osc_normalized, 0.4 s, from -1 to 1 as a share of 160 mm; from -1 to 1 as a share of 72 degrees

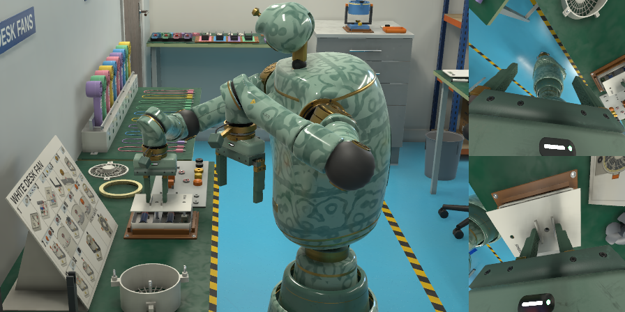R 479 -38 77, 0 0 -100, 99 -16 0, 33. L 319 324 242, 0 -1 -100, 50 -87 1, 110. Base. Camera 577 1683 807, -17 -93 -33, -98 17 1

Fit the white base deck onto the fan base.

[0.002, 0.000, -0.049, 0.000, 0.000, 0.000, 1.00, 0.000, 0.000, 0.000, 0.000, 0.000, 0.000, -1.00, 0.000, 0.000, 0.000]
